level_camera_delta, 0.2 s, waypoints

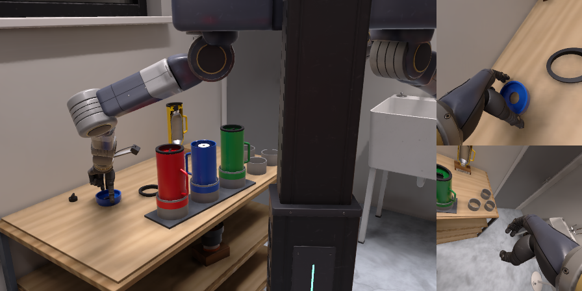R 398 254 1282, 0 100 0, -22 0 98, 43, tips 15 17 124, 24 76 125, 6 76 125, -10 40 66, -22 39 59. L -386 573 1236, 1 100 0, 45 0 -89, 96, tips 15 13 123, 24 -106 124, 6 -107 125, -10 -40 66, -22 -39 60. Base. Camera 615, 0 31 95, 100 1 0

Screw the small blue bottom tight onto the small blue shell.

R501500500501500500499t500500500i500500500m500500500r500500500l501500500 L500508500500502501500t500497501i500502501m500502500r500500500l500500500 B500499500
